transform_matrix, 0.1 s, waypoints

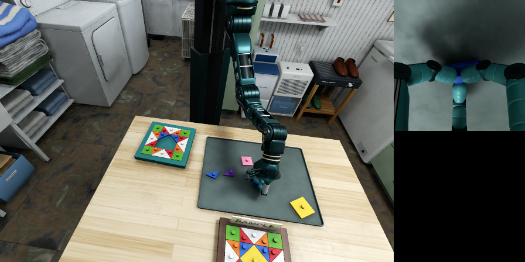R 639 -233 14, 0 0 -100, -81 58 0, 9, tips 0 -13 135, 10 6 136, -12 7 136. Base. Camera 835 -667 732, -58 36 -73, 50 87 4
matrix: -0.584 -0.812 0.000 0.639 -0.812 0.584 0.000 -0.233 0.000 0.001 -1.000 0.014; gripper: 0.009; thumb: 0.000 -0.013 0.135; index: 0.010 0.006 0.136; middle: -0.012 0.007 0.136
base: 0.000 0.000 0.000

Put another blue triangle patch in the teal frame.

matrix: -0.584 -0.812 -0.003 0.639 -0.812 0.584 0.006 -0.233 -0.003 0.006 -1.000 0.024; gripper: 0.000; thumb: 0.000 -0.005 0.129; index: -0.002 -0.001 0.126; middle: 0.000 0.000 0.126
